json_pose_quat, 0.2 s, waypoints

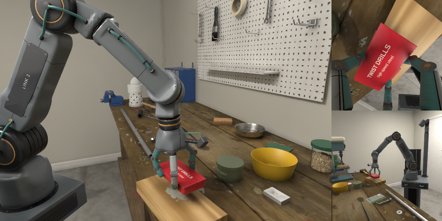R 235 -421 90, 8 -5 -100, -84 54 -9, 82, tips 0 -58 146, 35 26 146, -37 26 146. Camera -264 -652 421, 86 44 -25, 45 -89 -4
{"arm": {"position": [0.235, -0.421, 0.090], "rotation": [0.023, -0.478, 0.877, -0.039], "gripper": 0.082, "thumb": [0.000, -0.058, 0.146], "index": [0.035, 0.026, 0.146], "middle": [-0.037, 0.026, 0.146]}}

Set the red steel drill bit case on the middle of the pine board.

{"arm": {"position": [0.204, -0.424, 0.081], "rotation": [0.020, -0.462, 0.886, -0.037], "gripper": 0.067, "thumb": [0.000, -0.041, 0.145], "index": [0.028, 0.012, 0.144], "middle": [-0.029, 0.016, 0.145]}}
